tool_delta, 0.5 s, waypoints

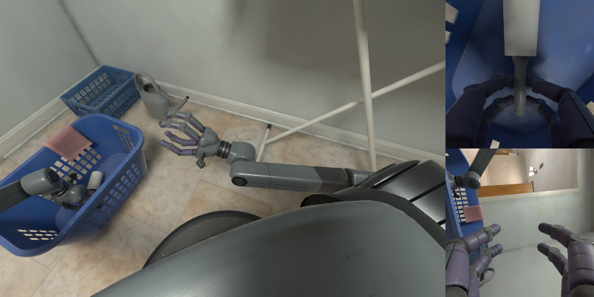R -180 444 374, -94 -25 23, 26 -96 3, 71, tips 22 -45 175, 22 45 176, -22 45 176, -22 -45 176. L -656 867 265, 0 100 0, 99 0 13, 13, tips 22 16 175, 22 -17 175, -22 -18 174, -22 17 174. Camera 913, 0 83 56, 100 0 0

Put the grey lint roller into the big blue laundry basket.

R500500500500500500501t500500500i500500500m500500500r500500500 L500500507500500500487t500481491i500529485m500525489r500476490
